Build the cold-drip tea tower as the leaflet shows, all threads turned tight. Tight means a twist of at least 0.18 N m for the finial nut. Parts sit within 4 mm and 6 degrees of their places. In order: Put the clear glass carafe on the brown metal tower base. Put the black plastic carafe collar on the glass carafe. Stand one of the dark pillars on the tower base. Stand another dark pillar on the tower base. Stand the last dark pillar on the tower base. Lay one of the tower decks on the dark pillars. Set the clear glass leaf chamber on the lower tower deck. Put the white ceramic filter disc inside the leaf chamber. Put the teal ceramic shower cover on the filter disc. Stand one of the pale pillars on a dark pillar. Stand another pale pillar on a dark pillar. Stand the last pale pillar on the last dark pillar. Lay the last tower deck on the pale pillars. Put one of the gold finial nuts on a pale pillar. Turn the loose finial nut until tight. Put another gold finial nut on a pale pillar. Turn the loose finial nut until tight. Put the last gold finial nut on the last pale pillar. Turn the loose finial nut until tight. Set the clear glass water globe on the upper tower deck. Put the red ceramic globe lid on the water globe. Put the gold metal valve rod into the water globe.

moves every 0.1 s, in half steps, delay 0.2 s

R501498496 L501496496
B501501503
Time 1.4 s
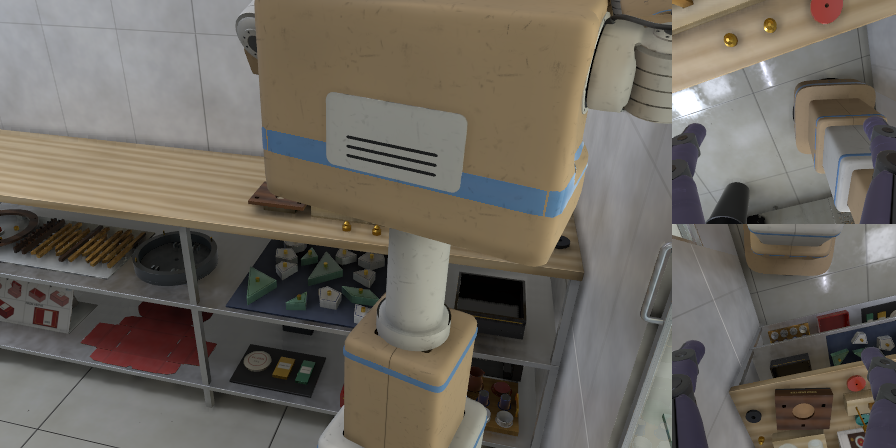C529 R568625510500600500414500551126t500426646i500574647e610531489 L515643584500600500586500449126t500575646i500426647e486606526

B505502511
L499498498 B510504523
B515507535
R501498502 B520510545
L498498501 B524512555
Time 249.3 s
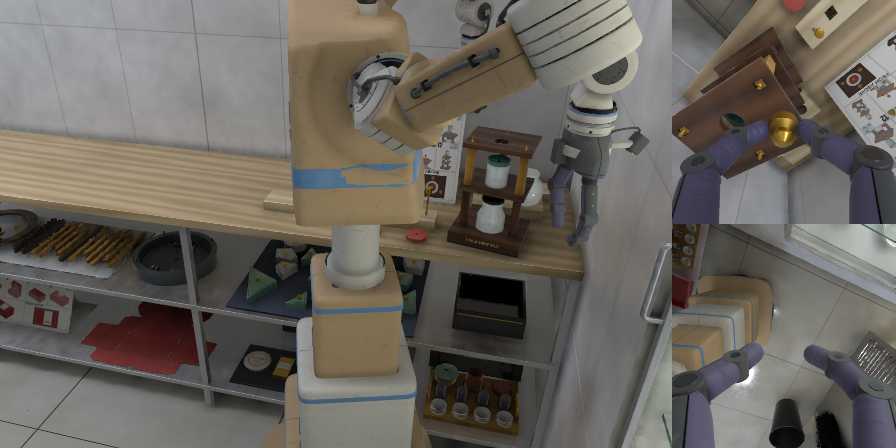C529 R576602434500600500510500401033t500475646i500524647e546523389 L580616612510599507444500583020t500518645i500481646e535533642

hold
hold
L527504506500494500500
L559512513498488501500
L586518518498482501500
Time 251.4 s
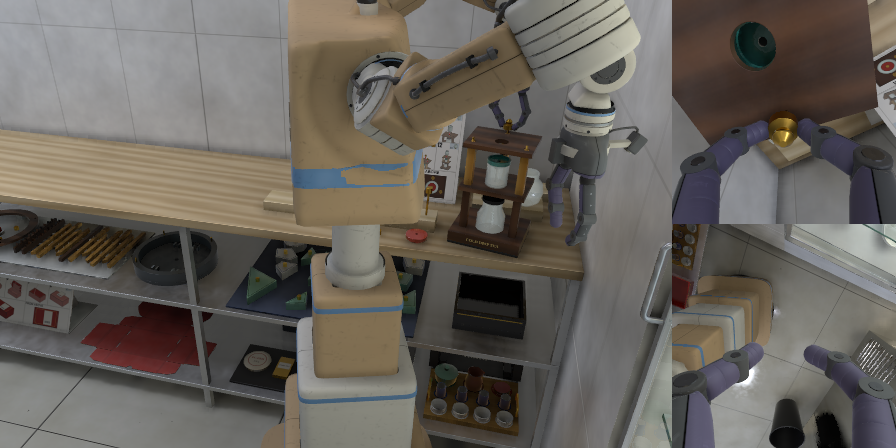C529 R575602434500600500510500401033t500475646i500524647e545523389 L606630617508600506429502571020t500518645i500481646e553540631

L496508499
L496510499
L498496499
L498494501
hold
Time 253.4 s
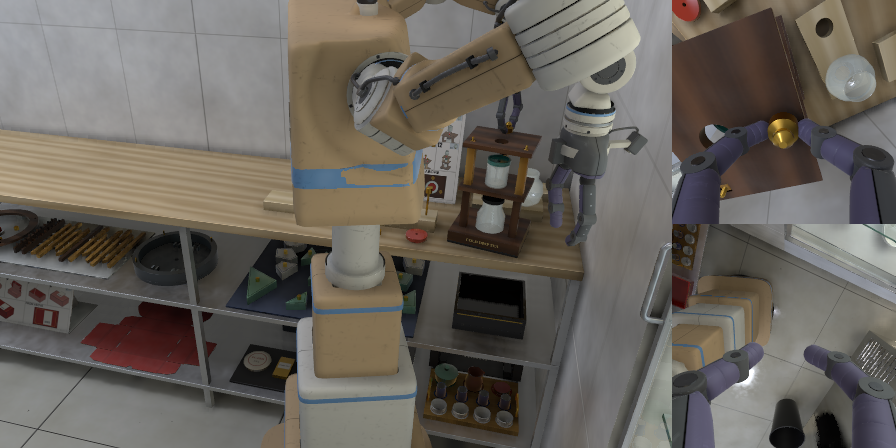C529 R575602434500600500510500401033t500475646i500524647e545524389 L606632618503600492580502561020t500518645i500482646e553544633

L500498500499606498500e524498474
L498498499500606500500
L499498498500606500500e525502470
L499496498500606500500
L499498498498604499500e520500473
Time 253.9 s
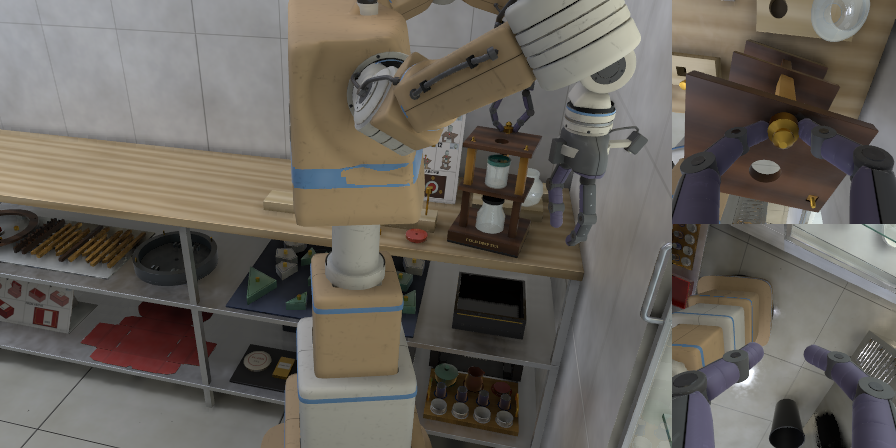C529 R575602434500600500510500401033t500475646i500524647e545523389 L607632618495600492595503469020t500518645i500482646e559543626

L499498498500606500500
L497498497500608500500e517500476
L497498497500608500500
L497498497498606499500
L496498499500600500500e506494487
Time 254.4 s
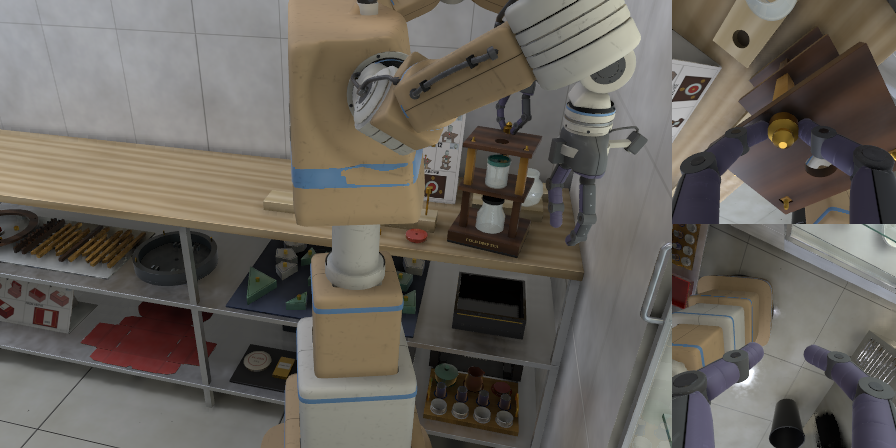C529 R575602434500600500510500401033t500475646i500524647e545523389 L607632617490599499531502405020t500518645i500482646e562541621

L496498499500564500500
hold
hold
L496498499500500500500
hold
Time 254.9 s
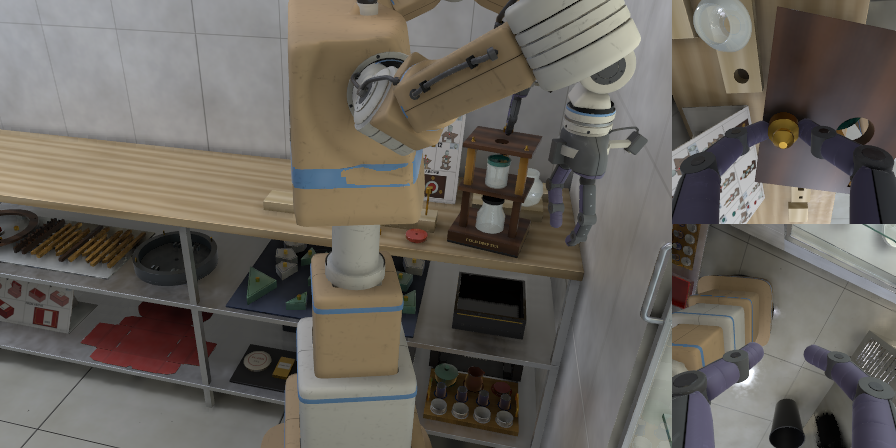C529 R575602434500600500510500401033t500475646i500524647e545523389 L607632617491599505474502403020t500518645i500482646e562540620

Lt500493498i500510497
Lt500498499i500504499
Lt500501500i500499500
L498498501t500503500i500497500
Lt500505500i500495500
Lt500509500i500491500
Li500493500
hold
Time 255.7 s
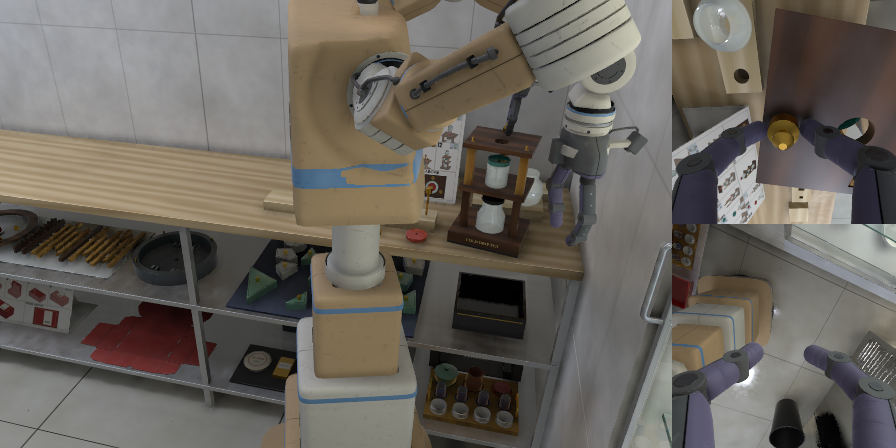C529 R575602434500600500510500401033t500475646i500524647e545523389 L607632617491599505474502403031t500524646i500477646e562540620

hold
L496496499
L496494499498498499500
L496490501497486495500
L497486503497474489500
L495484505496466486500
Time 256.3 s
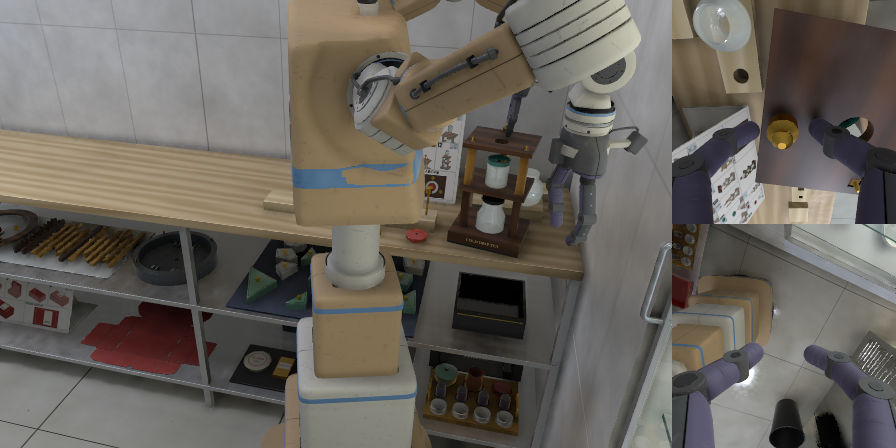C529 R575602434500600500510500401033t500475646i500524647e545523389 L607631617491600504475501403040t500529646i500472646e562540621

L495486505496468486500
L495492503496480491500
hold
L499498498500498500500
hold
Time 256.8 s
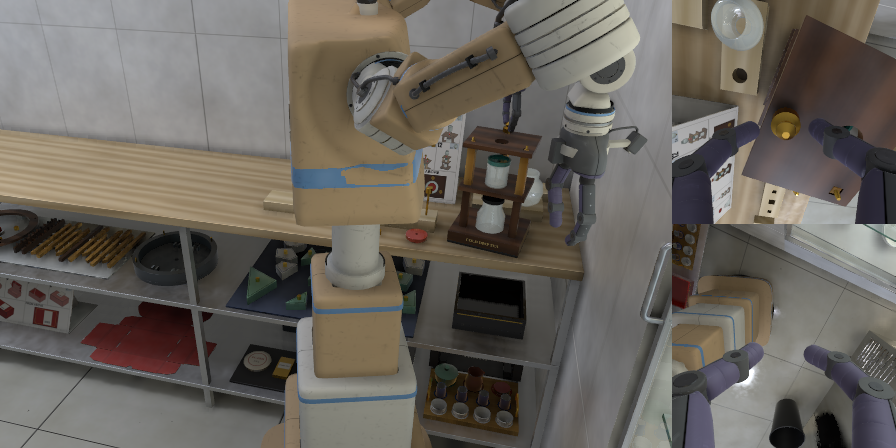C529 R575601434500600500510500401033t500475646i500524647e545523389 L606629618500600500498500400040t500529646i500472646e556539628

hold
L496496501
hold
L495496503
hold
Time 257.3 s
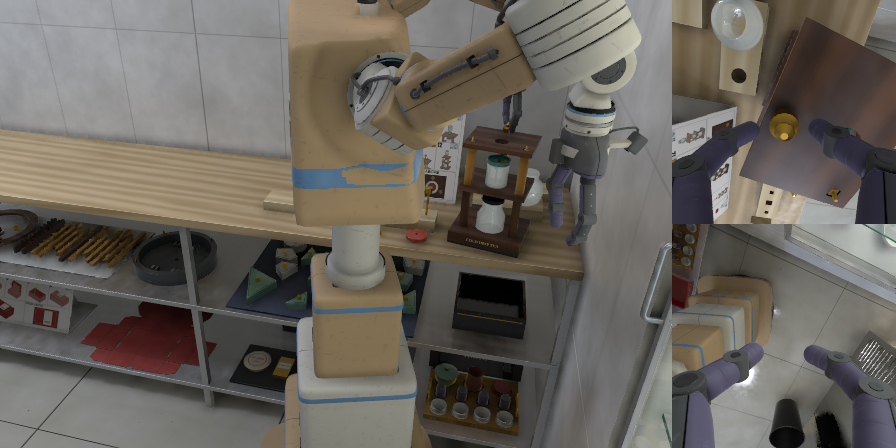C529 R575602434500600500510500401033t500475646i500524647e545523389 L606629618500600500499500400040t500529646i500472646e556539628

L496498501
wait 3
Lt500502501i500498501
Lt500513504i500487504
Lt500528504i500470504
Lt500540500i500460500
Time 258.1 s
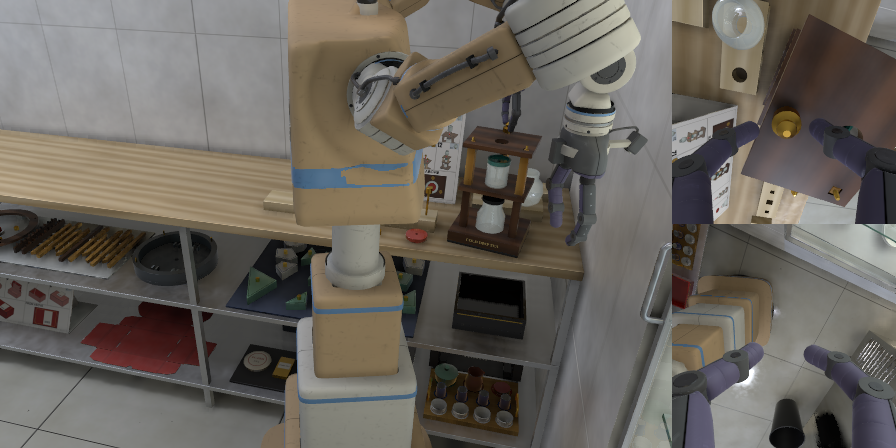C529 R575602434500600500510500401033t500475646i500524647e545523389 L606629618500600500499500400047t500532647i500469647e556539628

Li500466497
hold
Lt500508497
hold
hold
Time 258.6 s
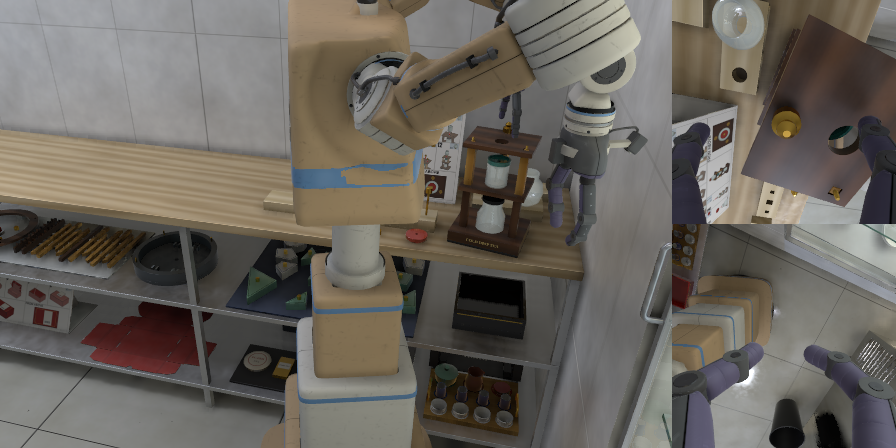C529 R575602434500600500510500401033t500475646i500524647e545523389 L606629618500600500499500400126t500572647i500427647e556539628

Lt500501500
L498496499500480500500t500488501i500511500
L499496498500444500500t500487500
L499498498500416500500t500488500i500510499
L499498498500406500500t500493499i500509499
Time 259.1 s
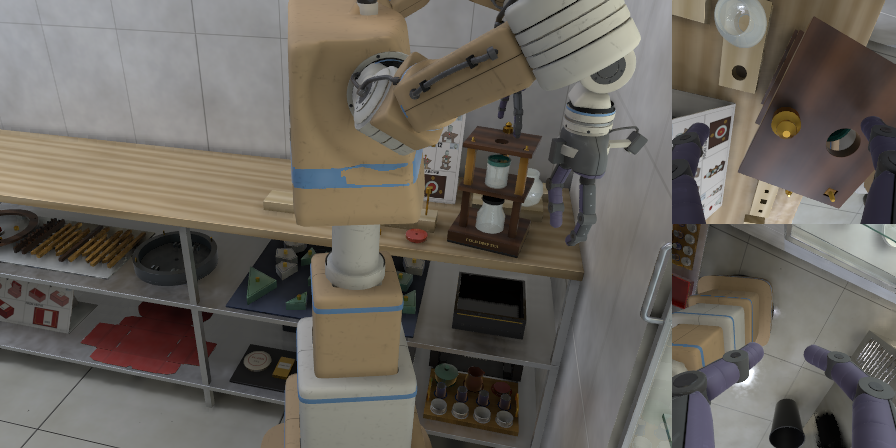C529 R575602434500600500510500401033t500475646i500524647e545523389 L606629618500600500516500401114t500565647i500435648e556540629

L496498499500406500500t500494500i500510499
L496498499500404500500t500495500i500511500
L496498499500406500500t500494500i500512500
L496498499500406500500t500493500i500512497e505502495
L496498499500406500500t500493500i500512493
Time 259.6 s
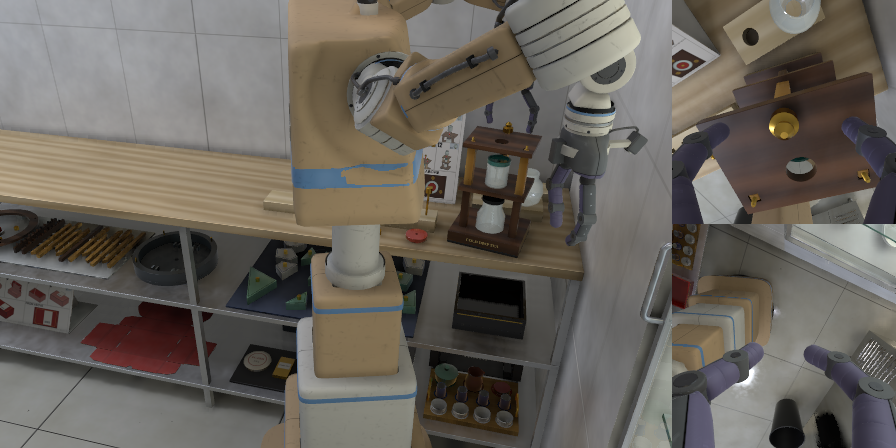C529 R575602434500600500510500401033t500475646i500524647e545523389 L606629617500600500585500448090t500555646i500449647e556544630

L497496497500406500500t500493500i500513487e504494493
L497496497500406500500t500493498i500512487
L499496498500406500500t500492495i500511491e506500493
L498498499500404500500t500492492i500510496e506500493
L498498499500404500500t500490489i500508498
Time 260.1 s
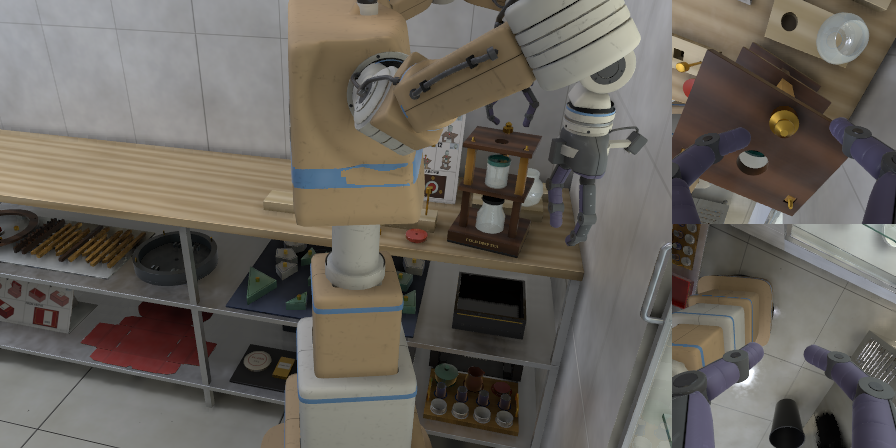C529 R575602434500600500510500401033t500475646i500524647e545523389 L606629617500600500596500530058t500544644i500469632e556543630

L496498499500404500500t500489488e505502495
L496498499500406500500t500490492e506498493
L498496499500406500500t500493496i500501500
L498498499500406500500t500495499e506500493
L498498499500406500500t500495499
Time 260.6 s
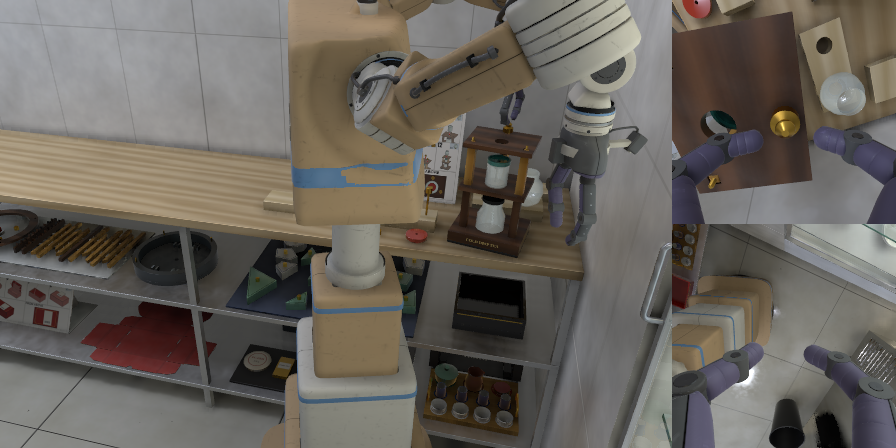C529 R575602434500600500510500401033t500475646i500524647e545523389 L606629617500600500540500592035t500529630i500477630e556543630

L498496499500406500500t500502501i500503499e504496493
L498498499500406500500t500498500i500501500
L498496499500406500500i500499500
L498498501500404500500i500499500e503502497
L498498501500404500500
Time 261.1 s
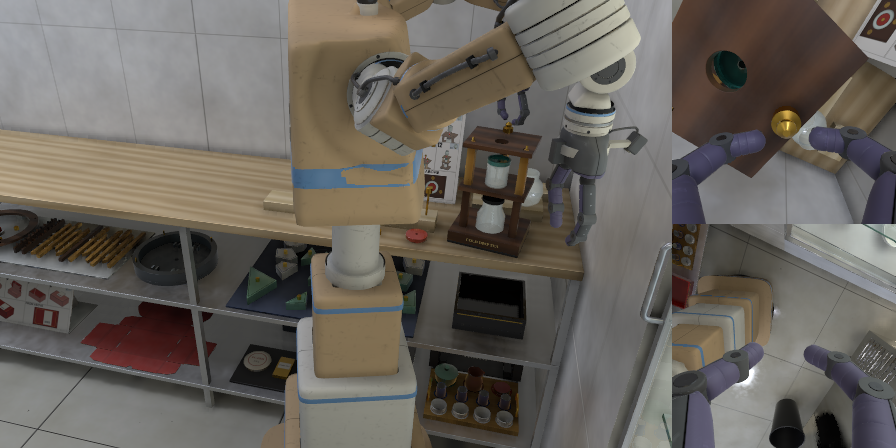C529 R575602434500600500510500401033t500475646i500524647e545524389 L607629617500600500458500591031t500525630i500478630e557544629

L498496499500404500500e504498495
L496498499500404500500e504496495
L498496501500406500500
L498498501500404500500e503500497
L496498501500404500500
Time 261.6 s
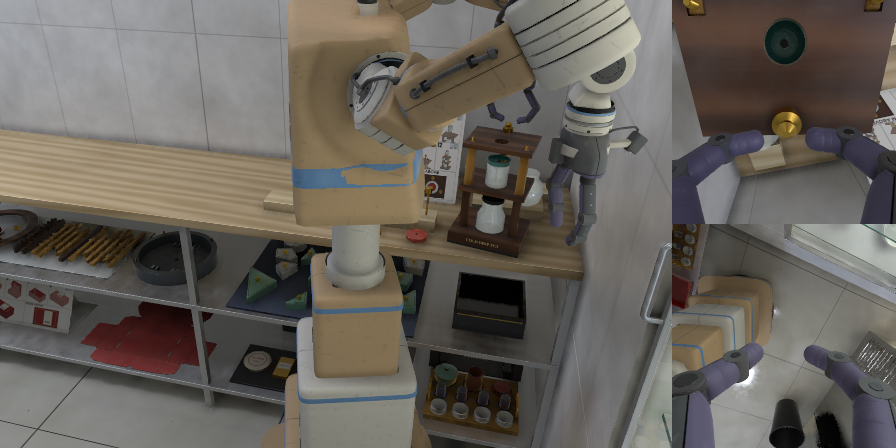C529 R575602434500600500510500401033t500475646i500524647e545523389 L607629617500600500404500527030t500524630i500477630e557543629

L498496499500404500500
L496498501500426500500e502506499
L496498501500462500500
hold
hold
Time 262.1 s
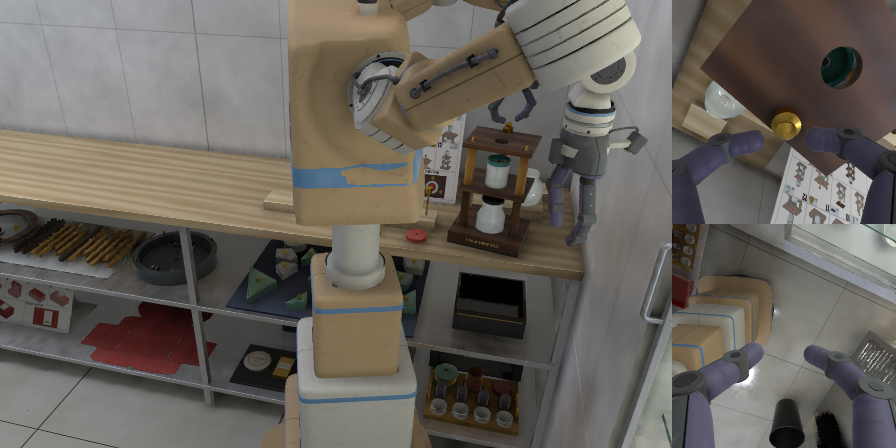C529 R575602434500600500510500401033t500475646i500524647e545524389 L607629617499600500408499460030t500524630i500477630e557544629

L498498499
hold
L498498499501500498500
L498496499
L498508499501478498500
L498532499500438500500
L498540501500430500500
